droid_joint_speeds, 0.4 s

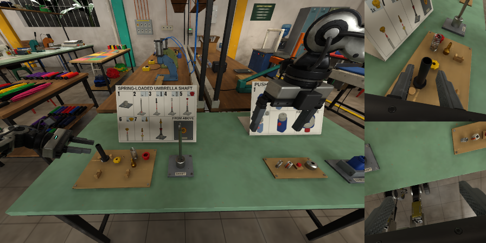R joints 115 60 -96 110 -73 101 -129, 393 -261 289, 0 0 -100, 0 -100 0, 110. L joints 55 61 -65 50 -37 81 -102, 500 382 104, 23 -84 -50, -97 -26 0, 39. Torso joints 397. Base. Camera 127 -2 505, 80 -1 -59, -2 -100 0

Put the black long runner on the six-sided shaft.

[0.00, 0.00, 0.00, 0.00, 0.00, 0.00, 0.00, 0.00, -0.06, -0.09, -0.01, 0.11, -0.03, -0.19, 0.06, 0.65, 0.000, 0.000, 0.000, 0.000]
